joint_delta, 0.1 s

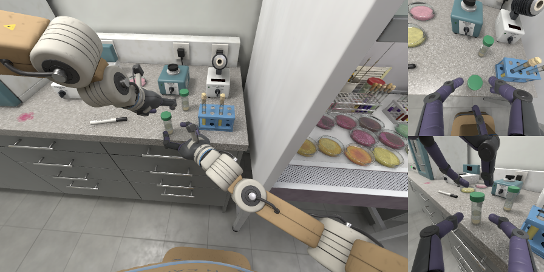R joints 28 1 -64 92 13 -32 111, 469 132 66, 72 67 -20, 68 -73 0, 47, tips 0 -32 146, 0 32 147. L joints 114 30 -112 116 -58 -26 -89, 504 173 122, 64 -15 -75, 5 -97 24, 47, tips 0 32 146, 0 -32 147. Torso joints 525. Camera 97 8 480, 65 5 -76, 8 -100 0

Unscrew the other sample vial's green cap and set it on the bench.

R500500500499500502500499t500499500i500500500 L506465528403451642681501t500500500i500500500 T501
